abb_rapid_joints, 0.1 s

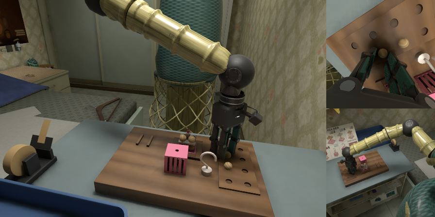R joints 101 -3 66 84 -75 -67 31, 688 270 64, 0 0 -100, 77 -64 0, 31. Torso joints 621. Camera 1222 244 417, -87 -27 -41, -30 95 2
MoveAbsJ [101.1,-2.6,65.6,83.6,-75.0,-67.0,30.7], vmax, fine, tool0;
g_MoveTo 31.0;
Set_torso [620.7];

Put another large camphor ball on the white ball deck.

g_MoveTo 15.8;
